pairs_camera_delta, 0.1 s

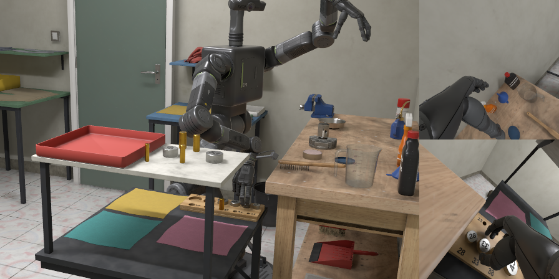R 143 239 1979, -3 97 25, -26 23 -94, 40, tips 15 19 125, 24 75 126, 7 74 125, -10 40 66, -22 39 59. L 536 -391 1940, -3 97 25, -83 -17 54, 96, tips 15 12 123, 21 -106 124, 4 -106 125, -13 -107 122, -28 -104 102. Base. Camera 767, 3 -97 -25

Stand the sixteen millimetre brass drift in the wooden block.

R: position x=+1 y=-24 z=-7 grip=-1 thumb thumb_x=+0 thumb_y=+1 thumb_z=+0 index index_x=+0 index_y=+0 index_z=+0 middle middle_x=+0 middle_y=+0 middle_z=+0 ring ring_x=+0 ring_y=+0 ring_z=+0 little little_x=+1 little_y=+0 little_z=+0 | L: position x=+0 y=+0 z=+0 | base forward=+0 left=+0 turn_left=+0.0
